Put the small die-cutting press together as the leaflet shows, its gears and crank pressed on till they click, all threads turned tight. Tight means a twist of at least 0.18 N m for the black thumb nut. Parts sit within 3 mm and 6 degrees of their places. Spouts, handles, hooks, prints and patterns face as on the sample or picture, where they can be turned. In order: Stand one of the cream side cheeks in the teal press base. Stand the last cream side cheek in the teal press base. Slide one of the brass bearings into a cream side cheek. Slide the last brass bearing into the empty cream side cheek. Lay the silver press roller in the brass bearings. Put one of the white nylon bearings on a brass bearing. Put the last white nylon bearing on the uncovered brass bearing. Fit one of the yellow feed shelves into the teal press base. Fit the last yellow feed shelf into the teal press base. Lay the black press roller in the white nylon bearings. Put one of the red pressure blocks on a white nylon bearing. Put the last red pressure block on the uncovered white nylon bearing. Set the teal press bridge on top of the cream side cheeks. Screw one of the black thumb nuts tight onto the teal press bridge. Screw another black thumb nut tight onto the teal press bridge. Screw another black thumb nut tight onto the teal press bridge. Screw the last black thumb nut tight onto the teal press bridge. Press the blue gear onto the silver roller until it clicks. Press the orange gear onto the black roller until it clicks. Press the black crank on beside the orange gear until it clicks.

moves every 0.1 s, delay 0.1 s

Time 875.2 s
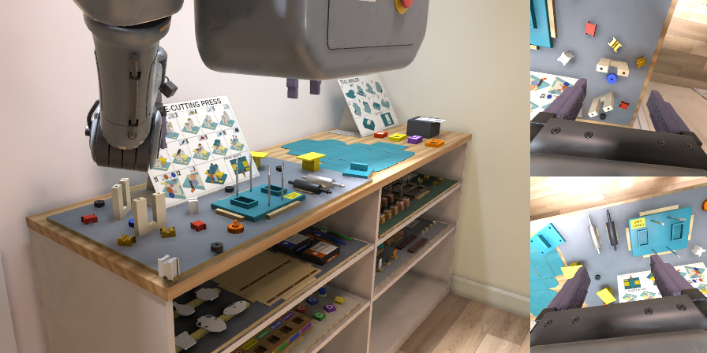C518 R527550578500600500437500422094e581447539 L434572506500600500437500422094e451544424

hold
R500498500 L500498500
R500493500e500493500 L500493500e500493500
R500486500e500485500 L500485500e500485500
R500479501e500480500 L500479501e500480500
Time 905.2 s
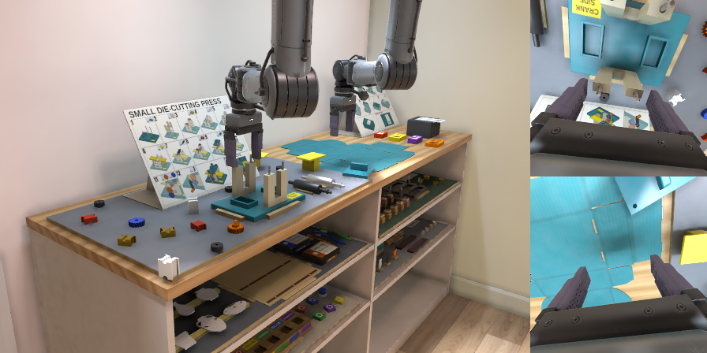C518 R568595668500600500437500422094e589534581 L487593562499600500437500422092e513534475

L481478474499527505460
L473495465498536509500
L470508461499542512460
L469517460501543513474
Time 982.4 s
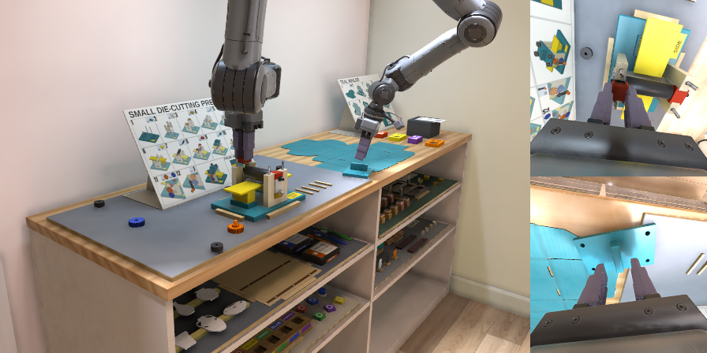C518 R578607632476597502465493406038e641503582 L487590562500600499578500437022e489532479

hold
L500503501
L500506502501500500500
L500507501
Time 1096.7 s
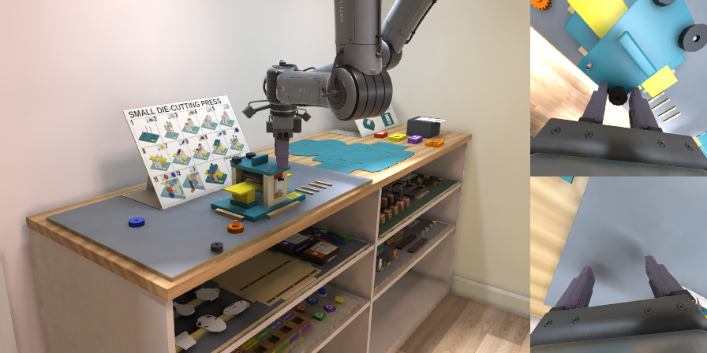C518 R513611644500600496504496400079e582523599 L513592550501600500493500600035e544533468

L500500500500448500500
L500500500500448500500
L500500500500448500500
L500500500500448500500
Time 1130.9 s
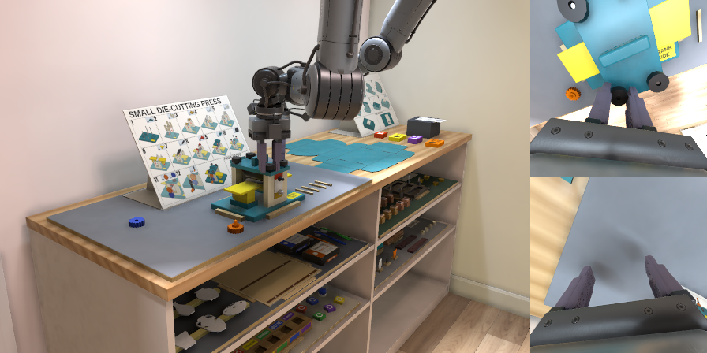C518 R513612644500600496504496400079e582523599 L504592539500600500598500521026e532533463

L500501500500553500500
L500501500500553500500
L500501500500553500500
L500501500500553500500
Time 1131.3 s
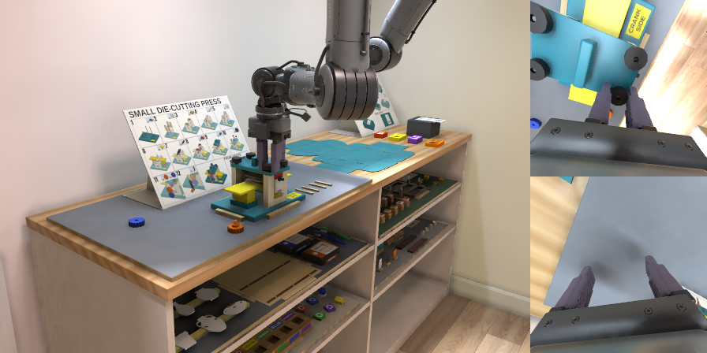C518 R513612644500600496504496400079e582523599 L504592539500600500588500452026e536532460

L500501500500553500500
L500501500500553500500
L500501500500553500500
L500501500500553500500
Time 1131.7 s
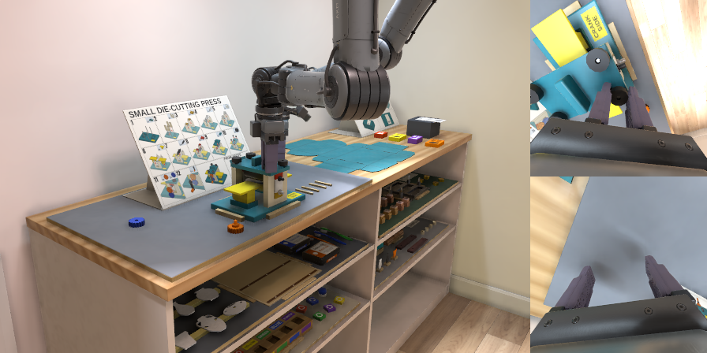C518 R513612644500600496504496400079e582523599 L504592539500600500526500403026e541532459

L500501500500553500500
L500501500500553500500
L500501500500553500500
L500501500500553500500
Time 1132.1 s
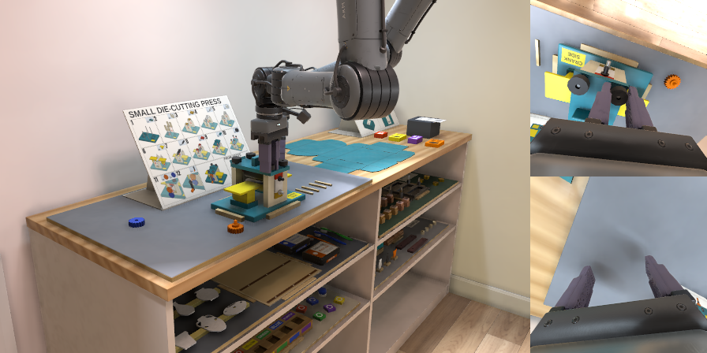C518 R513611644500600496504496400079e582523599 L504592539500600500448500415026e544532458

L500501500500553500500
L500501500500553500500
L500501500500553500500
L500501500500553500500
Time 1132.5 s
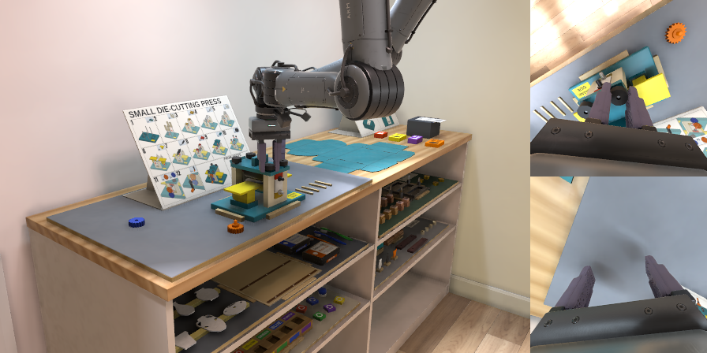C518 R513611644500600496504496400079e582523599 L504592539500600500401500489026e546532460

L500501500500553500500
L500501500500553500500
L500501500500553500500e502502513
L500501500500553500500
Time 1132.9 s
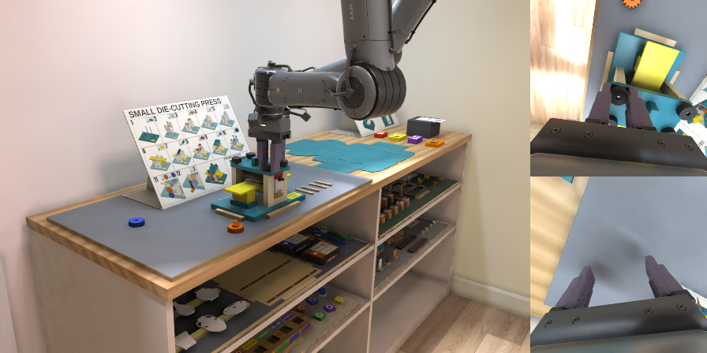C518 R513611644500600496504496400079e582523599 L504592539500600500417500556026e548532463

L500502500500553500500
L500502500500553500500
L500502500500553500500
L500502500500553500500
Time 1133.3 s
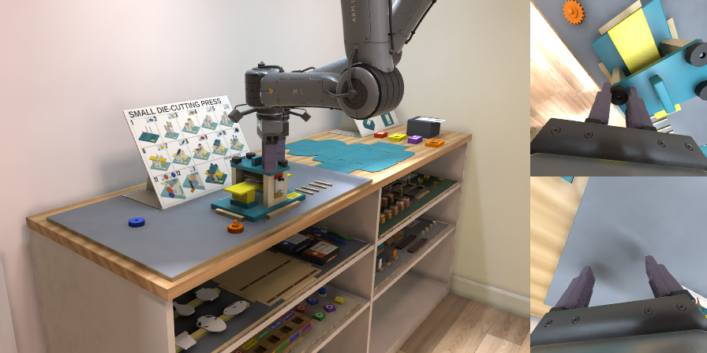C518 R513611645500600496504496400079e582523599 L504592539500600500483500599026e549533470

L500502500500553500500e498501505
L500502500500553500500e497500499
L500502500500542500500
L500502500500522500500
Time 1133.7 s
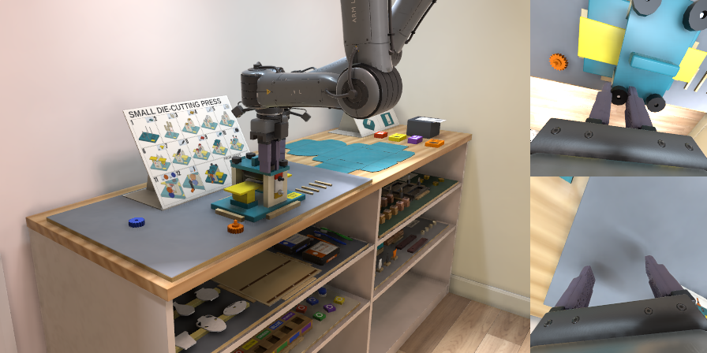C518 R513611644500600496504496400079e582523599 L504592539500600500565500576025e549533473

hold
hold
L500502500500514500500e498501494
L500502500500526500500
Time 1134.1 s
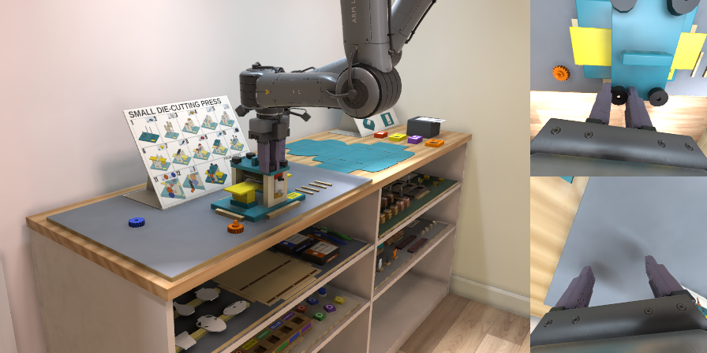C518 R513611644500600496504496400079e582523599 L504592539500600500575500566025e549533474

L500502500500520500500
L501502500500508500500e496500496
hold
hold
